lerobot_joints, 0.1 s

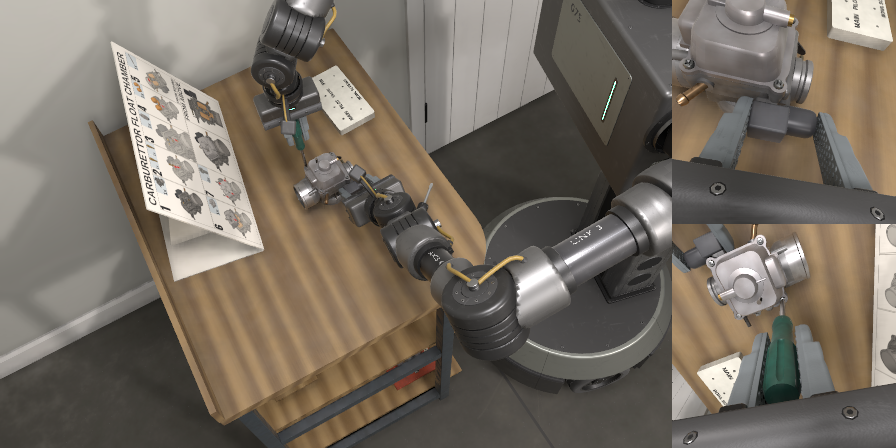R joints 116 10 -128 78 -62 32 -118, 610 -157 958, 0 0 -100, 100 9 0, 20. L joints 85 17 -118 100 -6 -10 -94, 523 -86 834, 19 -79 -58, -97 -24 0, 50. Torso joints 671. Base. Camera 623 654 1989, -3 -50 -86, -96 26 -12
{"right_j1.pos": 116.3, "right_j2.pos": 9.7, "right_j3.pos": -128.0, "right_j4.pos": 78.0, "right_j5.pos": -62.4, "right_j6.pos": 32.1, "right_j7.pos": -117.7, "right_grip.pos": 18, "left_j1.pos": 85.4, "left_j2.pos": 16.7, "left_j3.pos": -118.5, "left_j4.pos": 99.6, "left_j5.pos": -5.5, "left_j6.pos": -9.7, "left_j7.pos": -94.2, "left_grip.pos": 46, "t1.pos": 671.4, "forward.pos": 0.0, "left.pos": 0.0, "turn_left.pos": 0.0}

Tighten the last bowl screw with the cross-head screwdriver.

{"right_j1.pos": 116.0, "right_j2.pos": 9.6, "right_j3.pos": -128.1, "right_j4.pos": 77.9, "right_j5.pos": -62.2, "right_j6.pos": 31.9, "right_j7.pos": -117.7, "right_grip.pos": 9, "left_j1.pos": 85.4, "left_j2.pos": 16.6, "left_j3.pos": -118.5, "left_j4.pos": 99.6, "left_j5.pos": -5.5, "left_j6.pos": -9.8, "left_j7.pos": -94.4, "left_grip.pos": 37, "t1.pos": 671.4, "forward.pos": 0.0, "left.pos": 0.0, "turn_left.pos": 0.0}
